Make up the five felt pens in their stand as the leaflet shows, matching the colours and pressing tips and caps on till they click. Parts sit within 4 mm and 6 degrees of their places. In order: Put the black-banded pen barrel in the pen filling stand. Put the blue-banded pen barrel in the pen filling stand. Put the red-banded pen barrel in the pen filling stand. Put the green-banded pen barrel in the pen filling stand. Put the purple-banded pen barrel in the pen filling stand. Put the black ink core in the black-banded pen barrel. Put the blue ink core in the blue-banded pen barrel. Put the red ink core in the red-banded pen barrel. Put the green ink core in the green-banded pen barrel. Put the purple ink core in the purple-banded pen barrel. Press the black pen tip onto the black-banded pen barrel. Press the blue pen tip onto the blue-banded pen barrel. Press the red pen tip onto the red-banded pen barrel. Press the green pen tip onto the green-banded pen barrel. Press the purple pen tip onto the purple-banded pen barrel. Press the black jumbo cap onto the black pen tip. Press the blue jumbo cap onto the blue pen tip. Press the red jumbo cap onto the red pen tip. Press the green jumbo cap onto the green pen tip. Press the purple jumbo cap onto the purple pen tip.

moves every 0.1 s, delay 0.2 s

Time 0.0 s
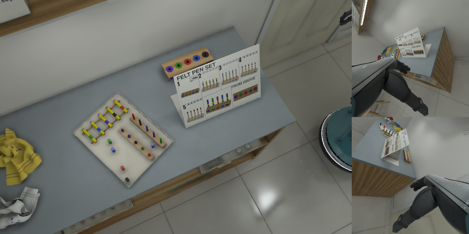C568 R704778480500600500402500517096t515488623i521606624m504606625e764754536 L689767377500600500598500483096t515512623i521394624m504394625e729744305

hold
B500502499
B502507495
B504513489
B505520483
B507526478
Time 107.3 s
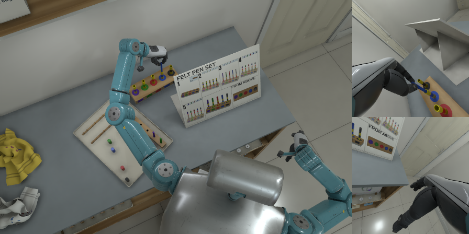C568 R625813344500600500539500592096t515488623i521606624m504606625e666804285 L482801441508600504411509455000t515462624i516443625m507455563e445777364

hold
L500509500
L500519500
L500526500
L500528500
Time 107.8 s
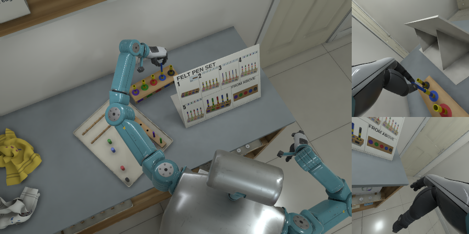C568 R625813344500600500539500592096t515488623i521606624m504606625e666804285 L482804441509600504411509455000t515462624i516443625m507455563e445777364

L500524500
L500517500t501495499i501506498
L500509500t500498500i500502500
Lt500501500i500499500
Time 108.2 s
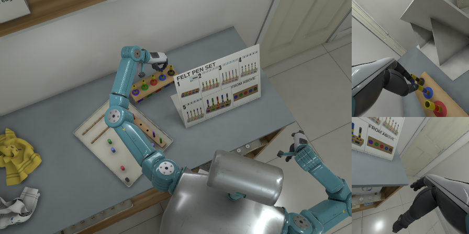C568 R625813344500600500539500592096t515488623i521606624m504606625e666804285 L482814441509600504411509455000t515462624i516443625m507455563e443781362

L500501500i500498500
Lt500502499
Lt500502500i499498500
L500499500t500504500i499496500
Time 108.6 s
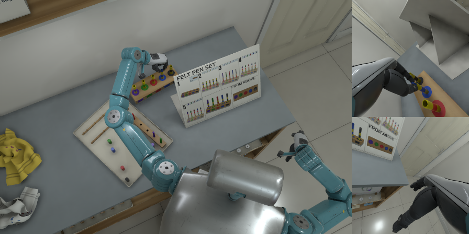C568 R625813344500600500539500592096t515488623i521606624m504606625e666804285 L482816441509600504411510455000t515464624i516441625m507455563e443782362

L500493500t500504500m500500502
L498486497m500501505
L492481487t500502500i500499500m500503506
L485479475500500501500m500501507e476488480
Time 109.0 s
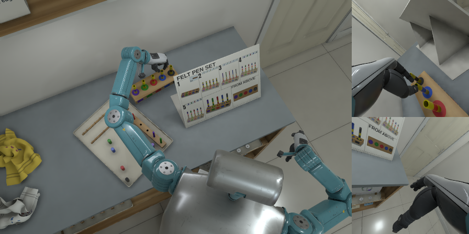C568 R625813344500600500539500592096t515488623i521606624m504606625e666804285 L482814441509600504411509455006t515467624i515438625m507455563e443782362

L478484463499500501500e467486468
L473490455499500501500m500499504
L471497452
L471500451m500500502
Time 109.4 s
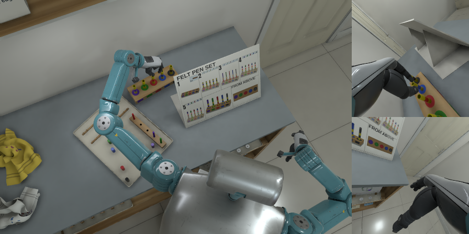C568 R625813344499600500539500592096t515488623i521606624m504606625e666804285 L475807428507600504411508454007t515469624i515437626m507457571e434778354

L471504451499500500500m499500502
L471506452498500501500
L471510453
L472514454e491483452
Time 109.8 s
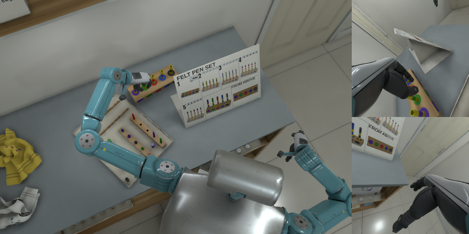C568 R625813344499600500539500592096t515488623i521606624m504606625e666804285 L463807408506600504411507454007t515469624i515437626m506457573e421768332

L476518459499501501500
L481521468
L488518481
L495513492
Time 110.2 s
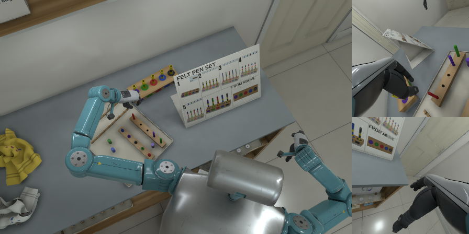C568 R625812343499600500539500592096t515488623i521606624m504606625e666804285 L452813389504600503411505455007t515469624i515437626m506457574e417760312

L499507498
L500504500
hold
hold
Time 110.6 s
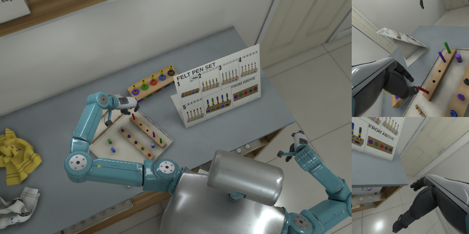C568 R625813344500600500539500592096t515488623i521606624m504606625e666804285 L450818386504600502411505455007t515469624i515437626m506457574e417760307

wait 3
L500507500
L500514500
L499516500
L500513500
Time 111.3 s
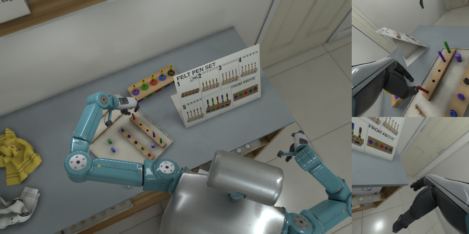C568 R625813344500600500539500592096t515488623i521606624m504606625e666804285 L450820386504600502411505455007t515469624i515437626m506457574e416760308

L500509500
L500505500
hold
hold
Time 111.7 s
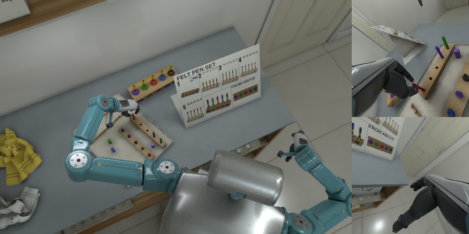C568 R625813344500600500539500592096t515488623i521606624m504606625e666804285 L450825386504600502411505455007t515469624i515437626m506457574e416761309

L500500500t500498500i500503500
Lt500496500i500505500
Li500505500
Lt500496500i500506500
Lt500496500i501506500
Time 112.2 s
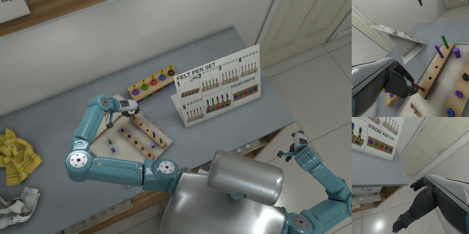C568 R625813344500600500539500592096t515488623i521606624m504606625e666804285 L450826386504600502411505455002t515466624i516441626m506457574e416761309

Li501506500
Lt501498499i501504498
Lt501494498i501507497m501500498
L500500500t501492497i501507496m501500497
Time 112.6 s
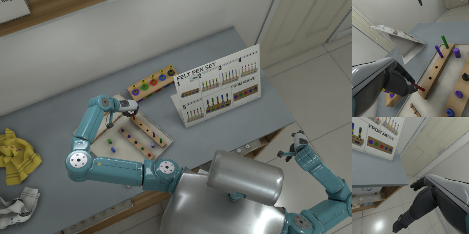C568 R625813344500600500539500592096t515488623i521606624m504606625e666804285 L450826386504600502411505455000t515465625i516445627m506457574e416761309

L500494500t501491497i501507497
L500486501m500500497
L501475503i501508498m500500497
L504467508t501493498m500500497
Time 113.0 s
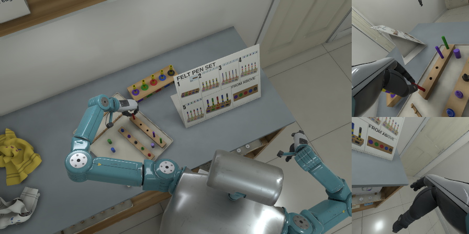C568 R625813344500600500539500592096t515488623i521606624m504606625e666804285 L449824386504600502411505455000t515464624i516445625m507456571e416761309

L510464520
L515467532m500500497
L519472540
L521476544
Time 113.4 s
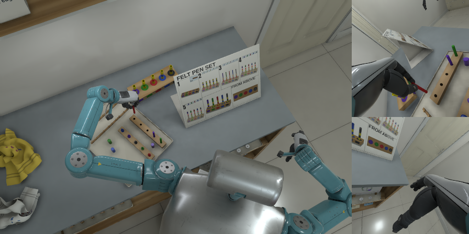C568 R625813344500600500539500592096t515488623i521606624m504606625e666804285 L453808394504600502411505455000t515464624i516445626m507456568e417761315

L522478546m500500497
L522481546
L522484547
L522488547m500499498
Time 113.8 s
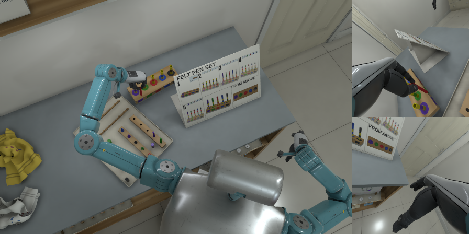C568 R625813344500600500539500592096t515488623i521606624m504606625e666804285 L461800411504600502411505455000t515464624i516445626m507456565e421767331

L520493543
L517497536
L511502523
L505505511
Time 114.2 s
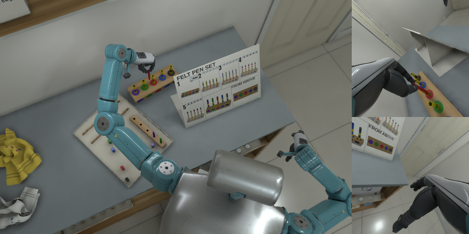C568 R625813344500600500539500592096t515488623i521606624m504606625e666804285 L470796429505600501411505455000t515464624i516445626m507455563e435777355

L501504503501499501500
L500503501
hold
hold
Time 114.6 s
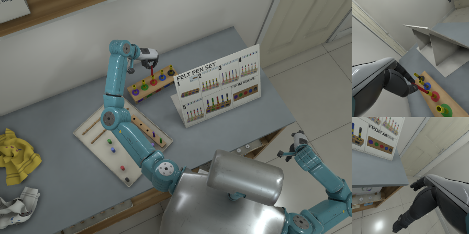C568 R625813344500600500539500592096t515488623i521606624m504606625e666804285 L472797434504600502411504454000t515464624i516445626m507455563e441778360

hold
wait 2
L499501500500500499500
L499502500501500498500
L499503500501500497500
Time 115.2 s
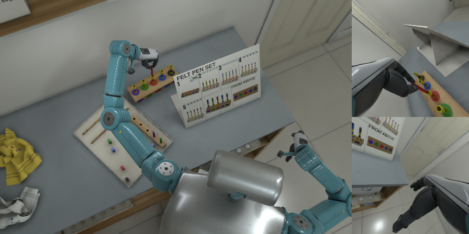C568 R625813344500600500539500592096t515488623i521606624m504606625e666804285 L472797434504600502411505454000t515464624i516445626m507455563e441778360

L500505500
L500506500
L500506499
L500505499e496498496
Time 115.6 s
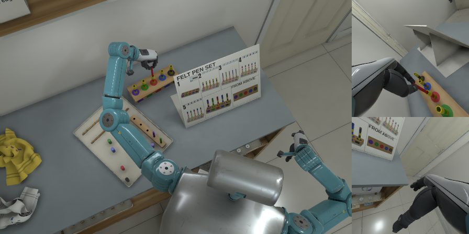C568 R625813344500600500539500592096t515488623i521606624m504606625e666804285 L472799434507600503411508454000t515464624i516445626m507455563e439779359

L500503500
hold
hold
L500501500
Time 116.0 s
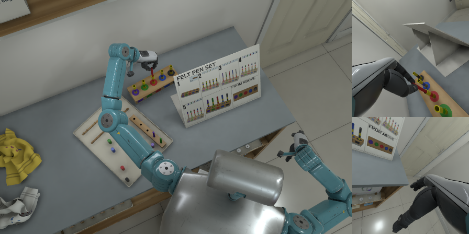C568 R625813344500600500539500592096t515488623i521606624m504606625e666804285 L472801434507600503411508454000t515464624i516445626m507455563e438778358

L500502500
L500508500
L500517500
L500525500
L499529500
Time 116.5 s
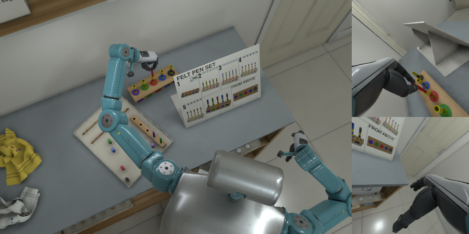C568 R625813344500600500539500592096t515488623i521606624m504606625e666804285 L472802434507600503411508454000t515464624i516445626m507455563e438779358

L499525500
L500518500t501494499i501506498
L500510500t500498499i500502499
L500504500t500501500i500499500
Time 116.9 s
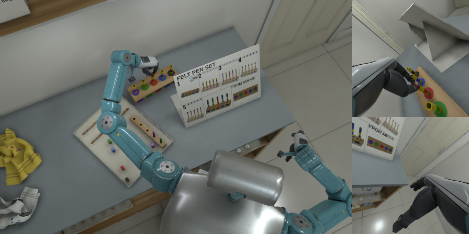C568 R625813344500600500539500592096t515488623i521606624m504606625e666804284 L471813434507600503411507454000t515464624i516445626m507455563e437782356

Li500499500
Lt500502500i500498500
Lt500502500i499498500
Lt500505500i499494500m500500501
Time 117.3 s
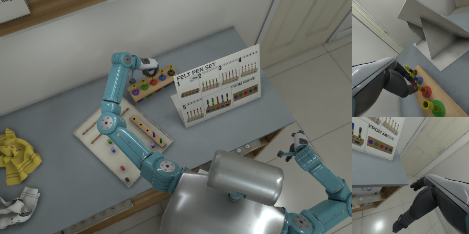C568 R625813344500600500539500592096t515488623i521606624m504606625e666804285 L471816434507600503411508454001t515465624i516444626m507455563e436783355

L500495500500501500500i499494500m500501505
L501489498t501502500m500501504
L502483489500504500500m500501507
L503480477500508500500
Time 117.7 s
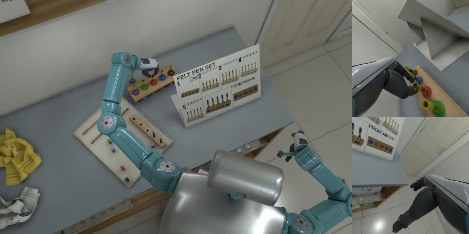C568 R625813344500600500539500592096t515488623i521606624m504606625e666804285 L471815434507600503411508455007t514469624i515439626m507455564e436783356

L505483464500511501500m499500504
L506489454500513501500m499499503
L507494449500514500500m500500502
L507496448499515500500m500500502
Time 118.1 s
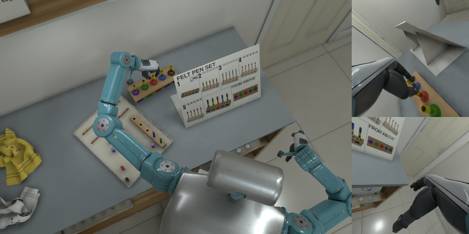C568 R625813344500600500539500592096t515488623i521606624m504606625e666804285 L473808425506600503407507464008t515469624i515437626m507457571e432779351

L508499448499515500500m500500502
L508501448499514500500
L507503448499514500500e488476467
L507504448499515500500e491481470
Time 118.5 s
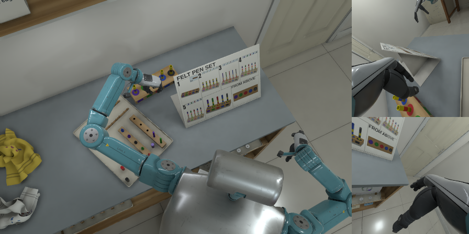C568 R625813344499600500539500592096t515488623i521606624m504606625e666804284 L476806403506600502401506484008t515469624i515437626m506456573e423770337

L507506448499515500500
L507508448499514500500
L507511449499514500500
L507513451499514500500
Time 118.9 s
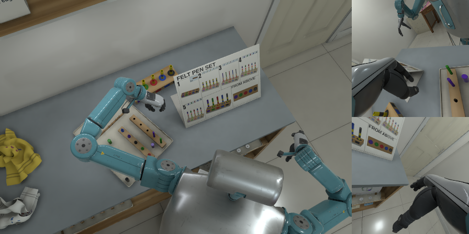C568 R625813344500600500539500592096t515488623i521606624m504606625e666804284 L479808381505600500400505505008t515469624i515437626m506456574e419760324

L506516459499513500500
L505518469499510500500
L503515482500507500500
L501510492500504500500
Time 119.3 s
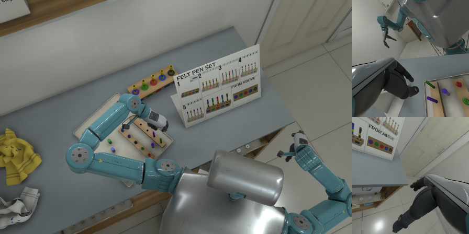C568 R625813344500600500539500592096t515488623i521606624m504606625e666804284 L482813361504600499403504524008t515469624i515437626m506456574e418755313

L500506498
L500504500
hold
hold
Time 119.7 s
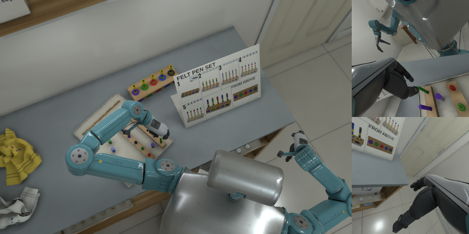C568 R625813344500600500539500592096t515488623i521606624m504606625e666804284 L483818356504600499405504531008t515469624i515437626m506456574e418755313

hold
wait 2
L500507500
L500514500
L500516500
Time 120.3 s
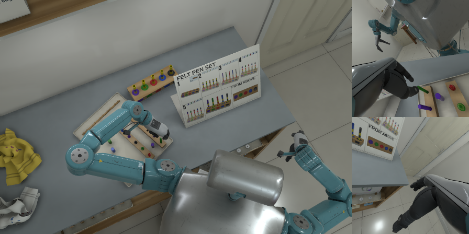C568 R625813344500600500539500592096t515488623i521606624m504606625e666804284 L483819356504600499405504531008t515469624i515437626m506456574e418755313

L500513501
L500509501
L500505500
hold
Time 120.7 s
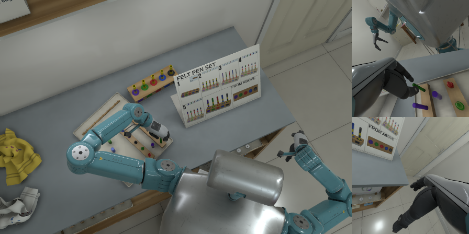C568 R625813344500600500539500592096t515488623i521606624m504606625e666804284 L483825356504600498405504531008t515469624i515437626m506456574e418756315

hold
L500500500t500498500i501504499
Lt500496501i501507500
Lt500496500i501506500
Lt499496500i500505500
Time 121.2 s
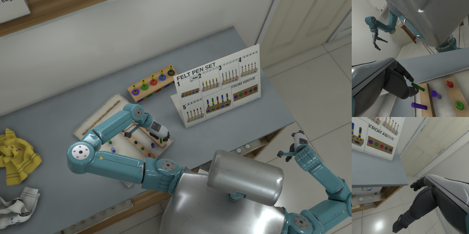C568 R625813344500600500539500592096t515488623i521606624m504606625e666804284 L483826356504600499405504531006t515469624i516438625m506456574e418756315

Lt500495500i501506500
Li501506500
Lt500498499i500503499
Lt501495498i501506497m500500499
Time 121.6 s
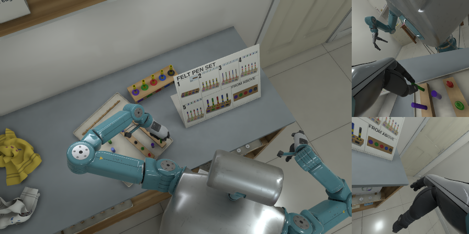C568 R625813344500600500539500592096t515488623i521606624m504606625e666804284 L483826356504600499405504531000t515465625i516444626m506456574e418756315

L500500500t501492497i501508496m500500497
L500494500t501490497i501505497
L500487501m500500497
L499477504500499500500m500500497
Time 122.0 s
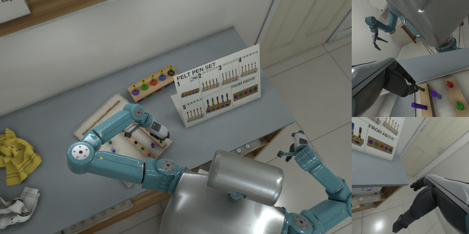C568 R625813344500600500539500592096t515488623i521606624m504606625e666804284 L483825356504600499405504531000t515466625i516447626m506456572e418756315

L497470511500497500500t501493498m500500497
L492470525500494500500
L488473537500492500500m500500497
L486477544499490500500
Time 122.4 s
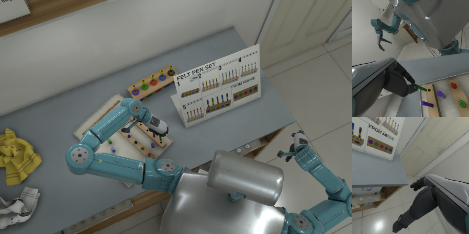C568 R625813344500600500539500592096t515488623i521606624m504606625e666804284 L482815359504600499404504528000t515464624i516445625m506456569e418755313

L486479546500490500500
L486481547500490500500m500500497
L485482548500490500500
L485484549500490500500
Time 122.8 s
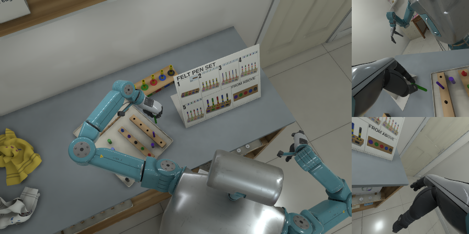C568 R625813344500600500539500592096t515488623i521606624m504606625e666804284 L476805378505600499401505514000t515464624i516445625m506456566e419759321

L485485549501490500500m500499498
L485486549501490501500
L485487550501490501500
L485490550501490501500
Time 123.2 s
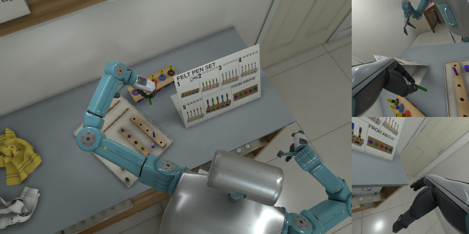C568 R625813344500600500539500592096t515488623i521606624m504606625e666804284 L469798399506600500400506500000t515464624i516445625m506455563e422768335

L485493549500490501500
L487499543500491501500
L490505535501493502500
L494508521501496502500
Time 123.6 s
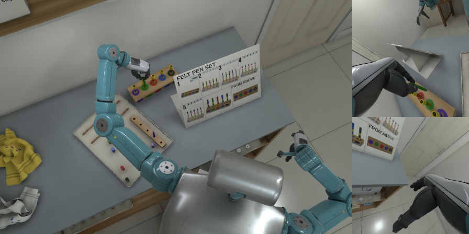C568 R625813344500600500539500592096t515488623i521606624m504606625e666804284 L463794419506600499401506485000t515464624i516445625m506455563e435778354

L497507510501498501500
L499505503
L500503501501499501500
hold
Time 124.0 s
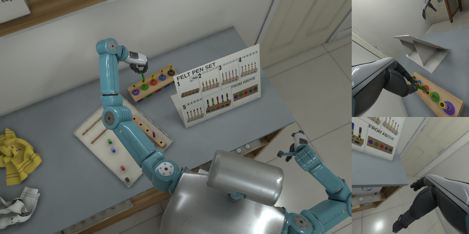C568 R625813344500600500539500592096t515488623i521606624m504606625e666804284 L461797427506600500402505480000t515464624i516445625m506455563e442777362

hold
hold
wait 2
L500501500501500502500
L500503499502500504500
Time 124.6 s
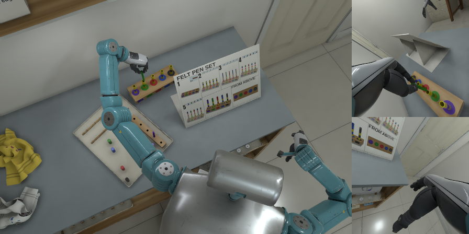C568 R625813344500600500539500592096t515488623i521606624m504606625e666804284 L461797427505600501402505479000t515464624i516445625m506455563e441777361

L501504499502500504500
L500505499
L500506500500500501500
L500506500
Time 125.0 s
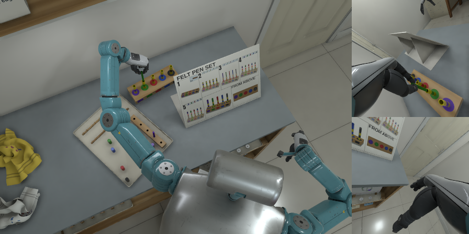C568 R625813344500600500539500592096t515488623i521606624m504606625e666804284 L461799427500600503402501479000t515464624i516445625m506455563e440778360

L500506500
hold
hold
hold
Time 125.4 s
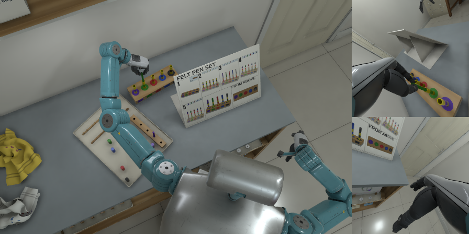C568 R625813344500600500539500592096t515488623i521606624m504606625e666804284 L461801427500600503402500479000t515464624i516445625m506455563e440779359

L500509500
L500519500
L500526500e493506493
L500528500t502493498e493505493
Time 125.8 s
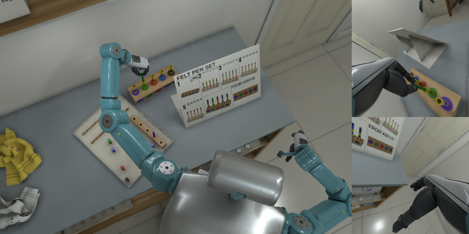C568 R625813344500600500539500592096t515488623i521606624m504606625e666804284 L461805427499600502402500479000t515464624i516445625m506455563e439780358

L500524500
L500517500t502495498i501505498
L500509500t500498499i500502499
Lt499501500i500499500
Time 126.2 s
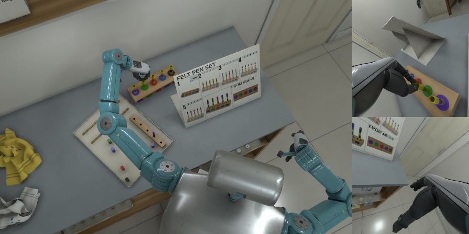C568 R625813344500600500539500592096t515488623i521606624m504606625e666804284 L461814427500600503402500479000t515464624i516445625m506455563e437782356

Lt499501500i500499500
L500500500t500502500i500498500
Lt500503500i500498500
L500499500t500505500i499494500m500500502
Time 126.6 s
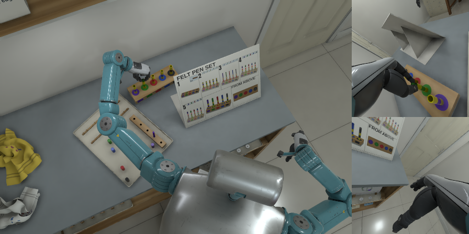C568 R625813344500600500539500592096t515488623i521606624m504606625e666804284 L461816427500600503402500479001t515465624i516443625m506455563e436783356

L500493499t500503500m500499504
L501487497500501500500m500501505
L503481485500502499500m500502507
L505480471499504499500m500501504
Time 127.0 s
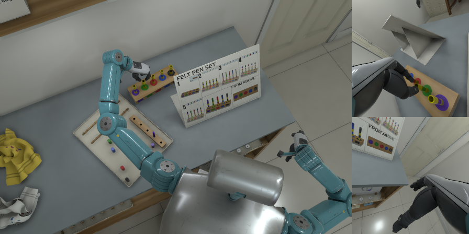C568 R625813344500600500539500592096t515488623i521606624m504606625e666804284 L461814426500600503402500479008t515469624i515438625m506454565e436782356

L508484457499505499500m500499504
L511490448500506499500m500500502
L512496444499507499500m500500502
L513500443498507498500m500500502e481454453
